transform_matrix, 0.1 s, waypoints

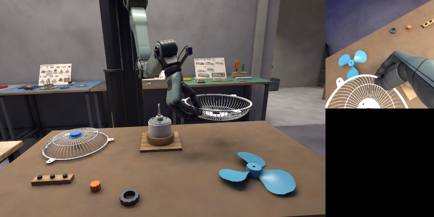R 652 -170 169, 47 56 -68, 5 -79 -61, 0, tips 20 45 149, 28 61 150, 5 65 150, -16 63 146. Base. Camera 1068 -725 390, -71 64 -29, 68 73 -4
matrix: 0.882 0.055 0.467 0.652 -0.248 -0.790 0.560 -0.170 0.400 -0.610 -0.684 0.169; gripper: 0.000; thumb: 0.020 0.045 0.149; index: 0.028 0.061 0.150; middle: 0.005 0.065 0.150; ring: -0.016 0.063 0.146
base: 0.000 0.000 0.000

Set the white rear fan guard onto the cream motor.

matrix: 0.884 0.053 0.464 0.623 -0.250 -0.786 0.566 -0.197 0.395 -0.616 -0.682 0.200; thumb: 0.022 0.068 0.140; index: 0.026 0.049 0.145; middle: 0.005 0.060 0.147; ring: -0.016 0.059 0.145
base: 0.000 0.000 0.001
